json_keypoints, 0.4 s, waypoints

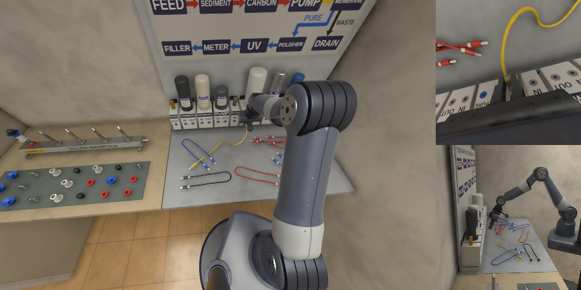R 588 261 92, 30 18 -94, -49 87 1, 13. Base. Head 23 54. Camera 9 183 678, 54 23 -81, 39 -92 0
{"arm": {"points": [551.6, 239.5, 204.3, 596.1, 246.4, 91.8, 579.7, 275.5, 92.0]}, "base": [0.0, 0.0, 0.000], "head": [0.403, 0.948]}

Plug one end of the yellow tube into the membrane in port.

{"arm": {"points": [552.7, 241.3, 195.1, 594.4, 252.3, 82.6, 585.0, 269.9, 82.7]}, "base": [0.1, 0.1, 0.000], "head": [0.400, 0.946]}
